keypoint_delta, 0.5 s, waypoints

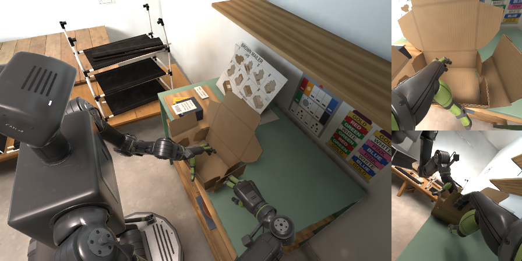R 122 734 365, -32 80 51, -41 -61 68, 48, tips 15 16 124, 24 80 126, 6 78 126, -9 41 66, -22 39 60. L 31 774 498, 43 86 -27, -57 3 -82, 96, tips 15 35 108, 21 -129 108, -4 -131 107, -6 -117 112, -31 -125 84. Base. Camera 1611, -1 74 68, 100 1 0

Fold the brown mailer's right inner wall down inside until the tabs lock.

R478502537545517426537564438t500500500i500498500m500499499r500500500l500500500 L500499500500501499500501499t500501499i500500500m508501502r493487493l500500499 B500500500
